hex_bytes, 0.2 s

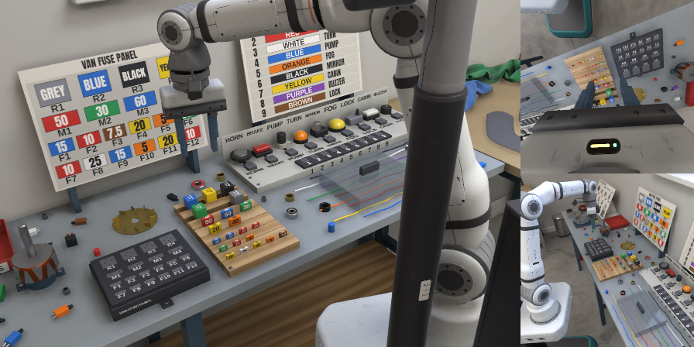R -138 432 852, 0 100 -1, -95 0 -30, 46. Camera 725, -3 50 86, 100 5 0

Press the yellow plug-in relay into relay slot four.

5B57898A67FB811792A23
